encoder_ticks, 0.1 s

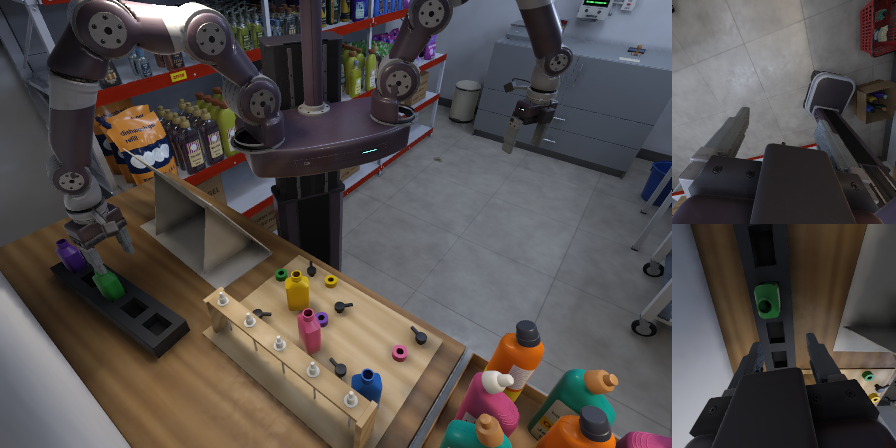R joints 77 31 36 89 -1 24 64, 142 -564 173, 0 0 -100, -63 77 0, 62. L joints 60 20 16 109 0 35 -60, 238 498 296, 0 0 -100, 0 -100 0, 94. Torso joints 899. Base. Camera 881 -333 762, -71 30 -64, 39 92 1
2929,2400,2454,3065,2039,2321,2777,62,2732,2271,2229,3294,2047,2446,1365,94,899,0,0,2048

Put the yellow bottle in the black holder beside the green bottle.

2844,2311,2500,3174,2051,2259,2782,62,2733,2272,2229,3293,2048,2447,1363,94,899,0,0,2048
